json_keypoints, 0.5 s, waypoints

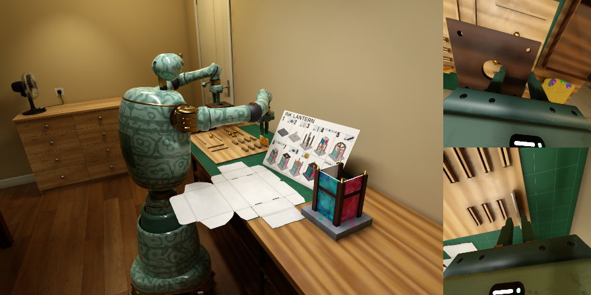R 630 -147 98, 0 -1 -100, 98 -20 0, 18. L 541 204 231, -1 0 -100, 19 98 0, 45. Base. Camera -455 -1270 660, 52 76 -39, 81 -59 -6
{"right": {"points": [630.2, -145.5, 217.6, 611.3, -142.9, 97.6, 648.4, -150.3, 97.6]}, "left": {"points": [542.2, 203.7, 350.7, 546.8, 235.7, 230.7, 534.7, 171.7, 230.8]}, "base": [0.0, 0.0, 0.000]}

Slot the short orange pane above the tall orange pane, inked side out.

{"right": {"points": [631.7, -145.9, 175.2, 612.9, -142.6, 55.3, 650.1, -149.5, 55.2]}, "left": {"points": [542.1, 203.9, 351.1, 545.8, 230.8, 231.0, 535.5, 176.6, 231.2]}, "base": [0.2, 0.0, 0.000]}
